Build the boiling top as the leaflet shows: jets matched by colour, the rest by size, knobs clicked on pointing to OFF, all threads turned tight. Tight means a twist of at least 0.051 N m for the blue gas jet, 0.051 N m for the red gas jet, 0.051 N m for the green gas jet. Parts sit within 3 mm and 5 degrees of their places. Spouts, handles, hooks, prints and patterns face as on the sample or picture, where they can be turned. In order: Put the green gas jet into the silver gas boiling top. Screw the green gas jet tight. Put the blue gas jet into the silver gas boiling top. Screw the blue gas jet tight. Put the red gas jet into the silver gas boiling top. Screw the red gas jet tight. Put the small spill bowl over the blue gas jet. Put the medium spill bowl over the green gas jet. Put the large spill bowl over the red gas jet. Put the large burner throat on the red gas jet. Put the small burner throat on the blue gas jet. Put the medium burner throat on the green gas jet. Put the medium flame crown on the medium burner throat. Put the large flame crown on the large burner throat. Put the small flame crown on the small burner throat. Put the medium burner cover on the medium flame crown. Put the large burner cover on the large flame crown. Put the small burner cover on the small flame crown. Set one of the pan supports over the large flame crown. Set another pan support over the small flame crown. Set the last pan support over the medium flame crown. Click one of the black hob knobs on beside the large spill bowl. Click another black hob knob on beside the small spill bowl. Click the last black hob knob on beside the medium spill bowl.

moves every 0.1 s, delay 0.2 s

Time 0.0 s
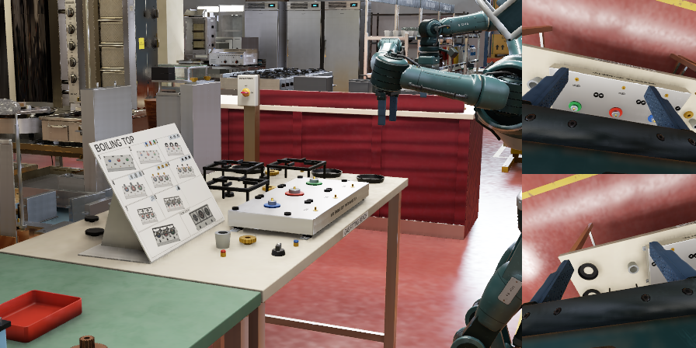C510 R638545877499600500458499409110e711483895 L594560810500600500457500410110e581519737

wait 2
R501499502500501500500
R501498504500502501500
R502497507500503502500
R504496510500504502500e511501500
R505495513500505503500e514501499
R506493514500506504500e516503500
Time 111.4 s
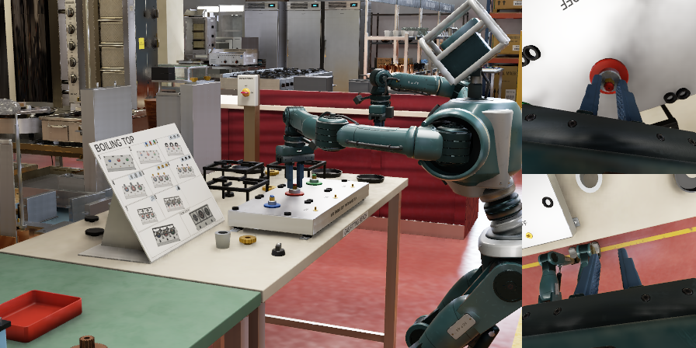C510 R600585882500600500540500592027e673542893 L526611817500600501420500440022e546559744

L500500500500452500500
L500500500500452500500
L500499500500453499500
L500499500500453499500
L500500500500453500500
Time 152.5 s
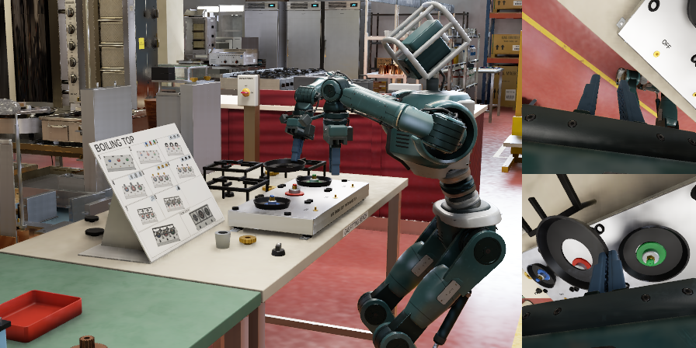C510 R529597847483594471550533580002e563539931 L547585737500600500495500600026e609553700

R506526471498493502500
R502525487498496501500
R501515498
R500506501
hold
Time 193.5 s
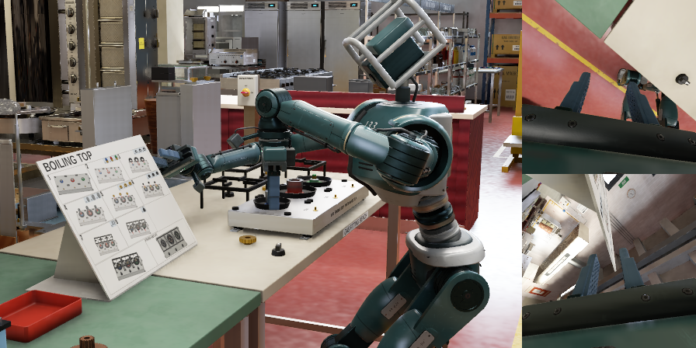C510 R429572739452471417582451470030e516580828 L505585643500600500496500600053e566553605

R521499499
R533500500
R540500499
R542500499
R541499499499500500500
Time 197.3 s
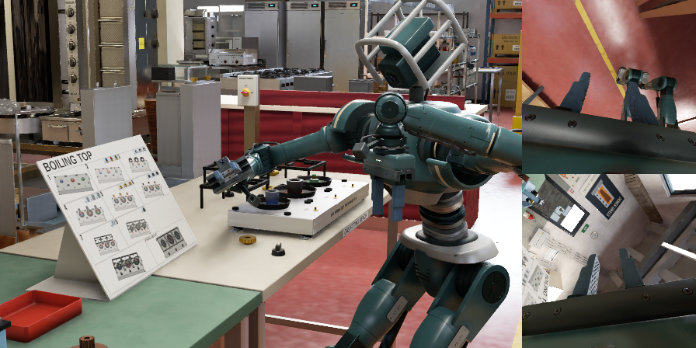C510 R481572679495470405586450511030e495588803 L568585617500600500451500587053e643553612

B493495565
B494496557
B495497543
B497498526
hold
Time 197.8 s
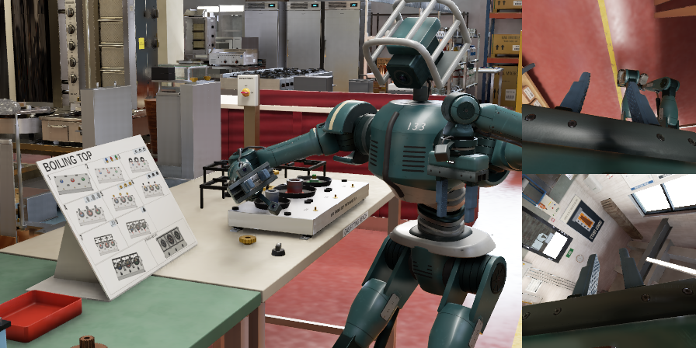C510 R501572656517470406581450531030e487588781 L600585615500600500432500573053e672553627

hold
hold
hold
hold
hold
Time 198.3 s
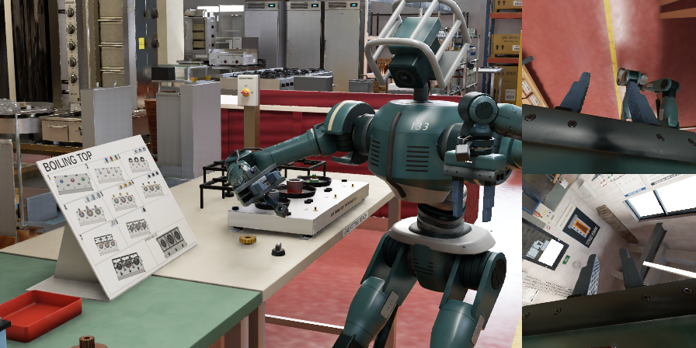C510 R503572653520470407580450533030e486588779 L603585615500600500430500571053e674553628

R498484502502501503534
R495468506505502507500
R489459514507503510500
R483461521508503511500
R479468526508503512500
R479476527507503511500e503441532
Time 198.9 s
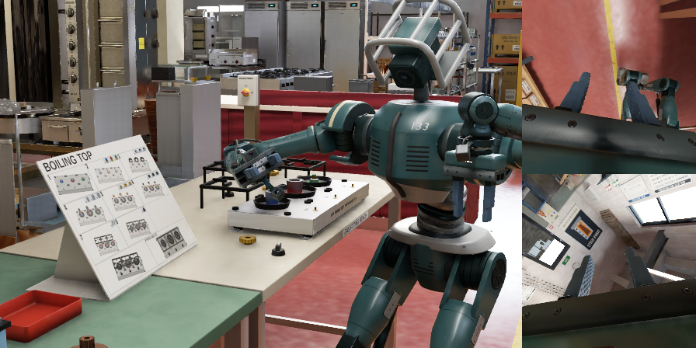C510 R500559657520480404586457527055e483572786 L603585615500600500430500571053e674553628

R478481528507503511500e508451530
R477485529508502511500e512455529
R476486531508502512500e515458528
R473490534510502513500e518464529
R470490539511502515500e520471530
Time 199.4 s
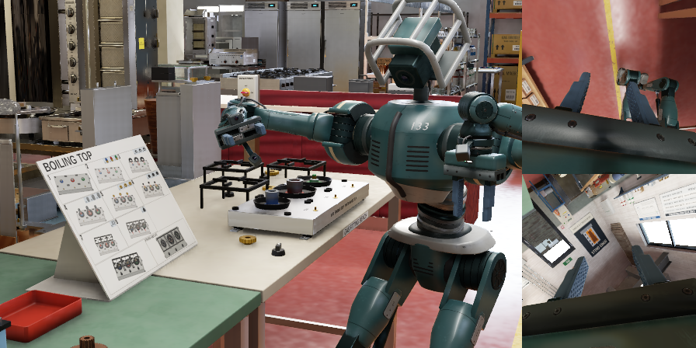C510 R489548672517497402595473518064e487546802 L603585615500600500430500571053e674553628

R463493539513502517500e517480524
R457495534514501519500e511488514
R452497530515501520500e505495506
R452499531515500520500e500501501
R453500534515499519500e498504499
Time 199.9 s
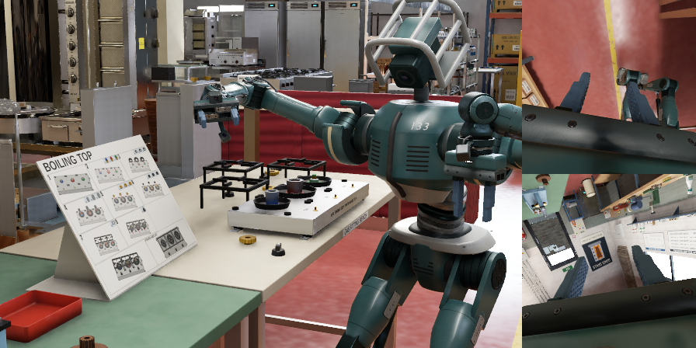C510 R470544691512522403599499512064e494537813 L603585615500600500430500571053e674553628

R455502537515498519500e496506497
R458502540515498518500e496506497
R460502543515497518500
R463503545515496518500
R466503547515495517500
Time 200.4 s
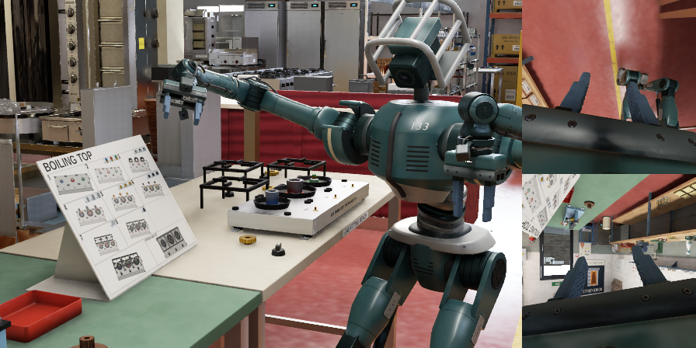C510 R447544710502549413594528518064e493540812 L603585615500600500430500571053e674553628

R469504549515495517500
R470506550516494517500
R471507551517494517500
R473508551517493516500
R474511552517493516500
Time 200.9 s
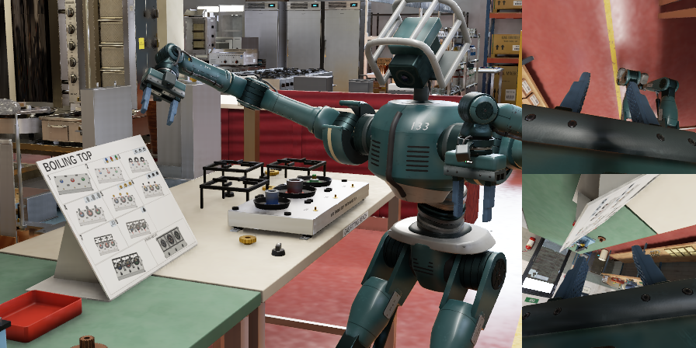C510 R428547739489572432578549539064e493538811 L603585615500600500430500571053e674553628

R474514551518492515500
R474517551519492515500
R475520550519491514500
R475524549519491513500
R475528547519491512500
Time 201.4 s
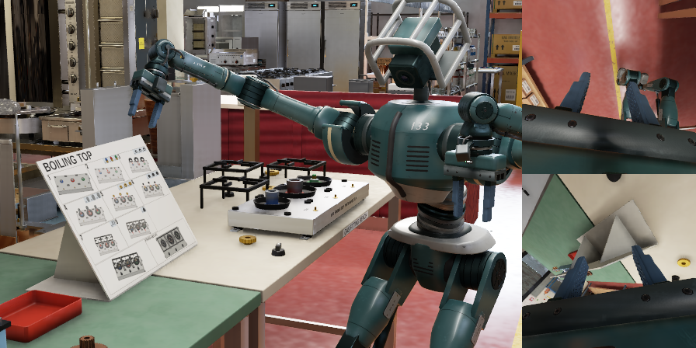C510 R416554764476585453559551562064e494538812 L603585615500600500430500571053e674553628

R476532544519492512500
R477536540519492511500
R478541535518492510500e498521508
R479544530518492509500
R481548527517493508500
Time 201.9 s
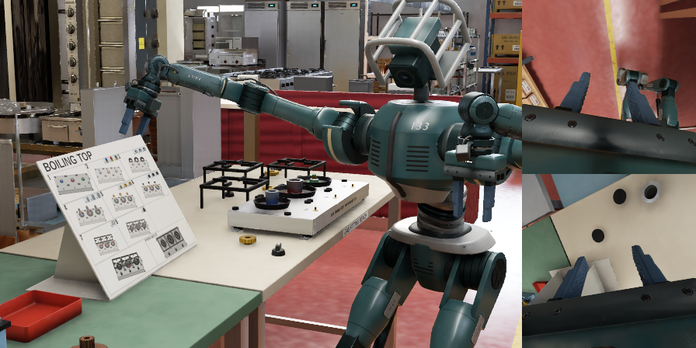C510 R403571787463590478538536585064e493545815 L603585615500600500430500571053e674553628

R484549522516493507500
R487551516515494506500
R491552513514494505500
R494546508512495504500
R497535505509497503500
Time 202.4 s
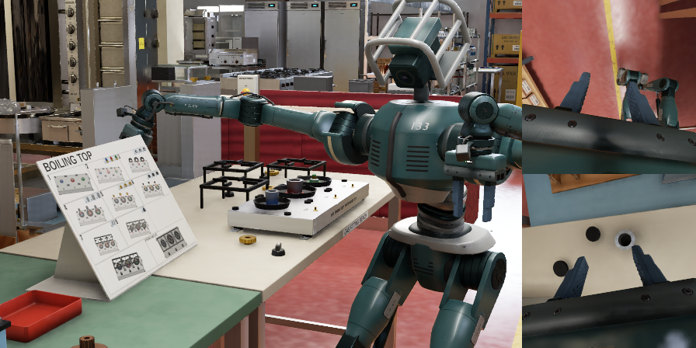C510 R394597799453588500523513596064e493554818 L603585615500600500430500571053e674553628

R499525502506498502500e500509501
R500519502504498502500e500508502
R500513502e501505502
Re500503501
R500501499500500500500
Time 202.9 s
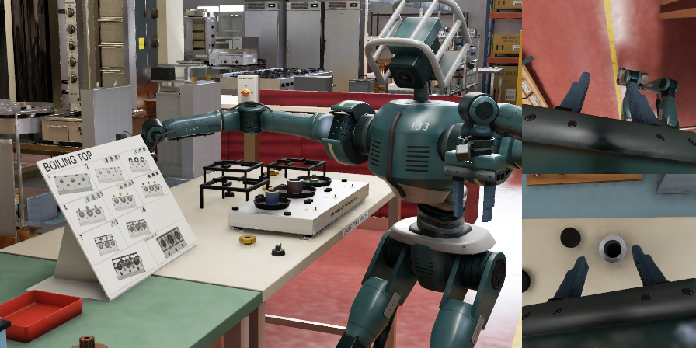C510 R393613801449585509518500598064e493558818 L603585615500600500430500571053e674553628

hold
hold
R497506503
R493513505499500501500
R490519505
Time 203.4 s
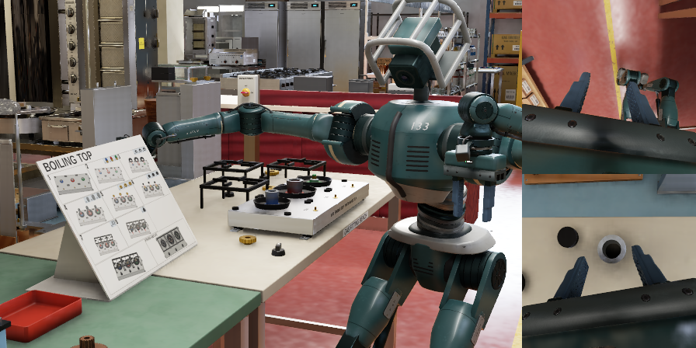C510 R393614801448585509518500598064e492558818 L603585615500600500430500571053e674553628

R490519502
R493515501
R496509500
R498504501
hold
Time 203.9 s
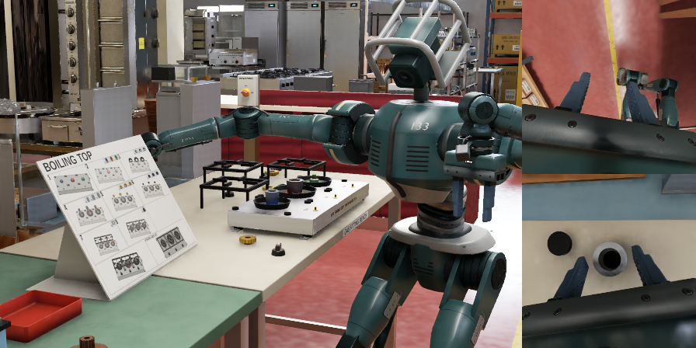C510 R389622803448585508518501598064e490561813 L603585615500600500430500571053e674553628

hold
R500500500500500500460
R500500500500500500460
R500500500500500500460
R500500500500500500460
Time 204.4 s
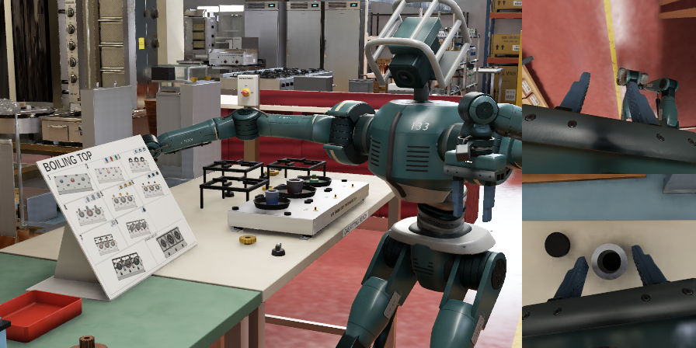C510 R388623803448585508518501598056e489561812 L603585615500600500430500571053e674553628

R500500500500500500490
R500500500500500500490
R500500500500500500490
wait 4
R501485500501498499500
R502468499501496498500
R505454496502492496500
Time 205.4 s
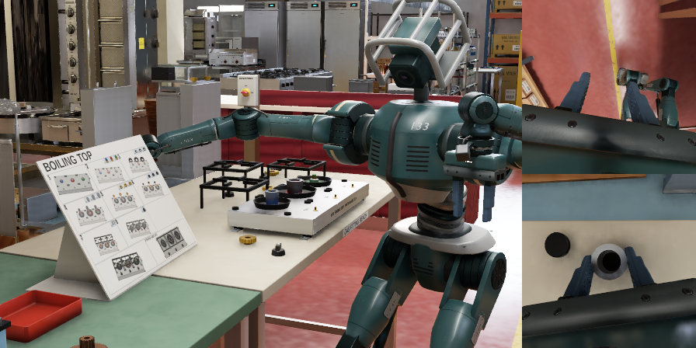C510 R388622803448585508518501598046e490560813 L603585615500600500430500571053e674553628

R508448493502489495500
R511446490503487494500
R514448486503486494500
R517451480502485494500
R520454474502483494500
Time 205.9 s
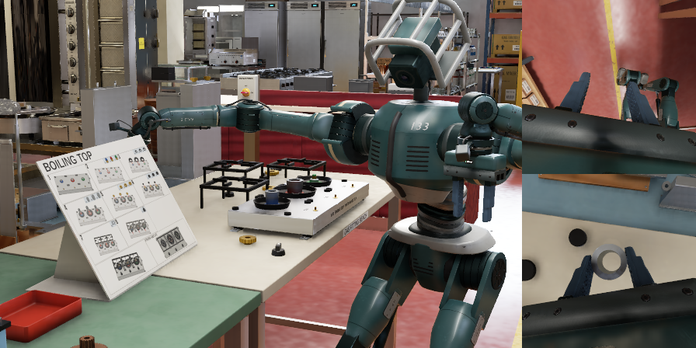C510 R393595799455589502497496600046e491553815 L603585615500600500430500571053e674553628

R524459469502482494500e500482496
R527465464502481494500
R529471459501480494500
R531477456501480494500
R532483455500480495500
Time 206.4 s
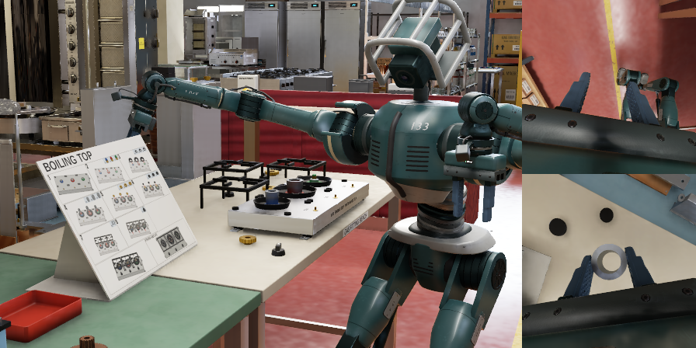C510 R405576784464593493467494594046e492546813 L603585615500600500430500571053e674553628

R534487455500480495500
R535490454499480496500
R537493454499480496500
R538496456498481497500e500495498
R540497457498482497500
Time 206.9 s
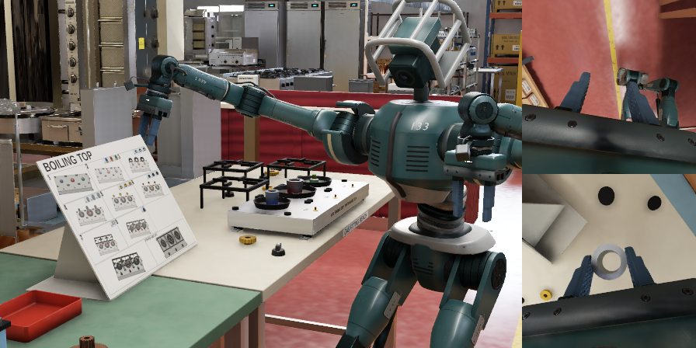C510 R422568761476595482435498576046e491544811 L603585615500600500430500571053e674553628

R541498459497482498500
R542499460497482498500
R544500462497483498500
R546501463496483498500
R547501466496483499500e500498499
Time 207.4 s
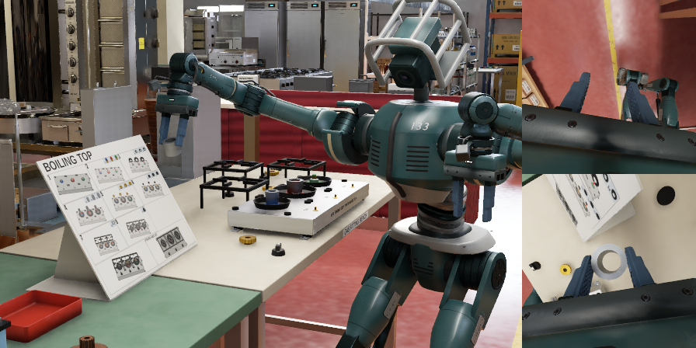C510 R444566739487595473414502550046e491543810 L603585615500600500430500571053e674553628

R549502469496484499500e501497500
R551502472495484500500
R552503475495484500500
R553504479495485500500
R554506482495485500500
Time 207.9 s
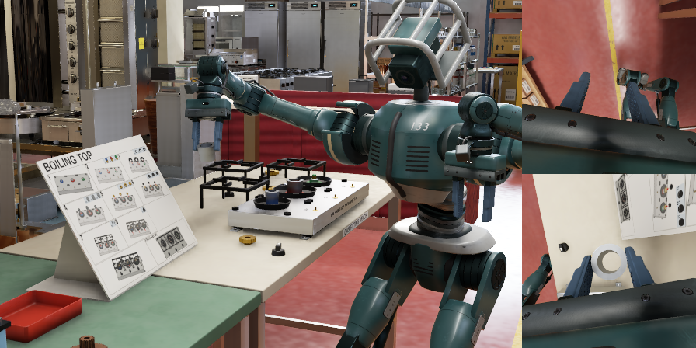C510 R470567722497593464403505522046e491542810 L603585615500600500430500571053e674553628

R555507485494485500500
R555510488494485500500e501500502
R554514491494485501500e501502504
R552519495494485501500e501504504
R544527499494487501500
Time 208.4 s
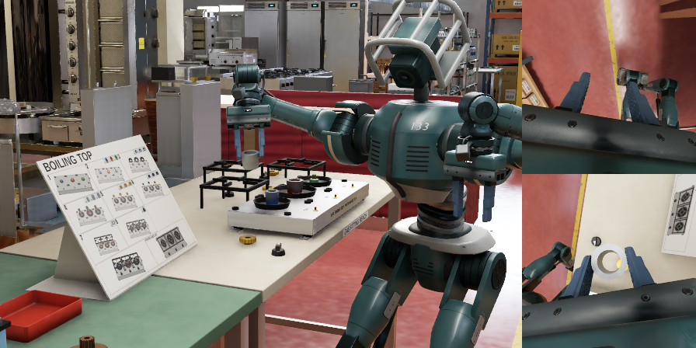C510 R498572714506590456400505494046e491543811 L603585615500600500430500571053e674553628

R534533501494489501500
R521531502496491501500
R509524501497494501500
R502513500
hold
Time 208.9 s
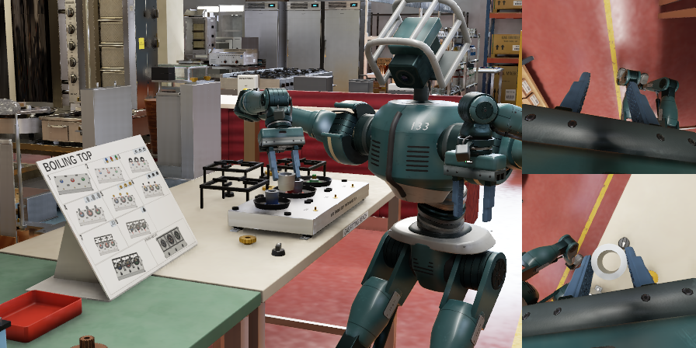C510 R517586714514586450403500474046e491549814 L603585615500600500430500571053e674553628

R500500500500500500500
hold
B499500499
B494497491
B484492475
B473487458
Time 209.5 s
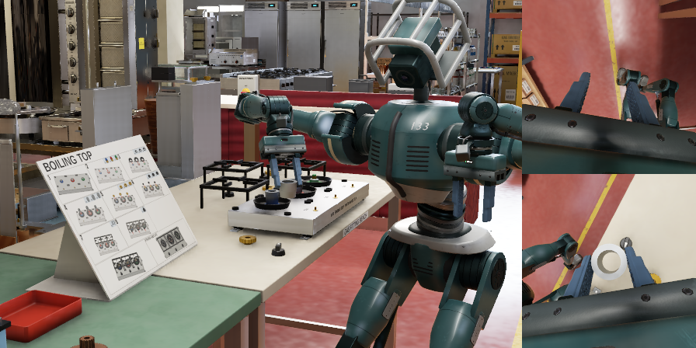C510 R517588714514585450404500473046e492549816 L603585616500600500430500572053e673553629

B463483444
B456481435
R500499501 B454480431
B456480433
B461482441
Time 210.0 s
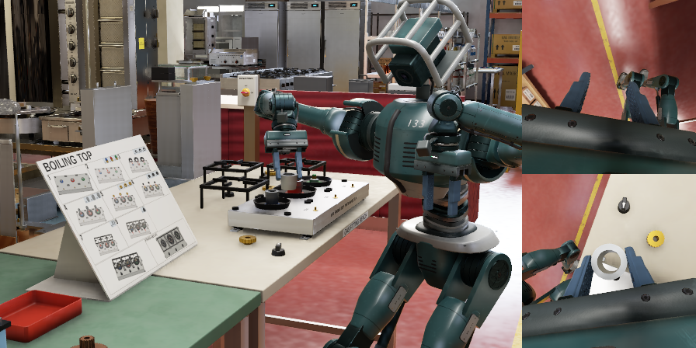C510 R520588749505585448400500491046e517550857 L587585636500600500444500583053e657553637

B469486454
B480491470
B492496486
B498497492
B498492488
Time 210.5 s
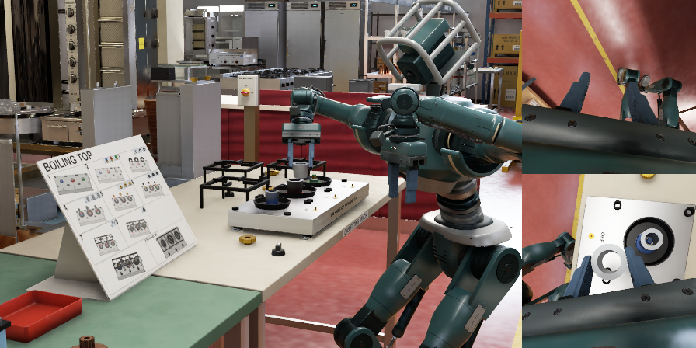C510 R529588781495585448400500508046e540550884 L576585659500600500459500591053e646553646

B494484477
B490477467
B487471458
B486468453
B485466450
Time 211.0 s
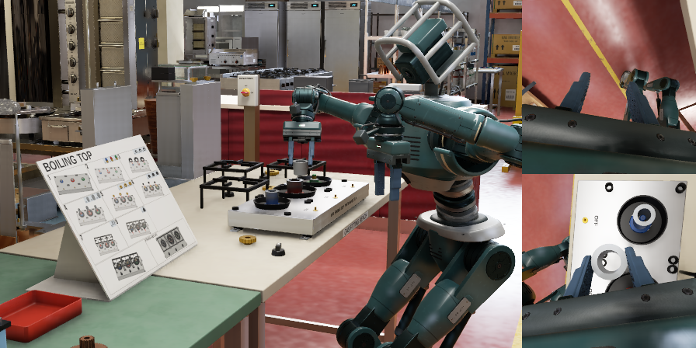C510 R528588796492585448401500516046e550549901 L566585670500600500466500594053e633553654

B485465449
B485466449
B486468452
B487471457
B489476464
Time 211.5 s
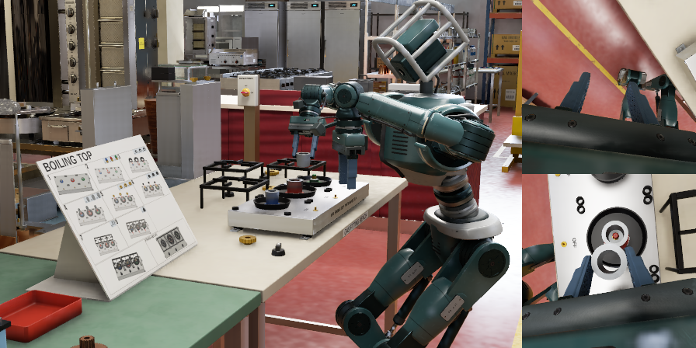C510 R534588833482585451406500534046e574550932 L548585703500600500484500599053e611553674

B492482472
B495488481
hold
hold
hold
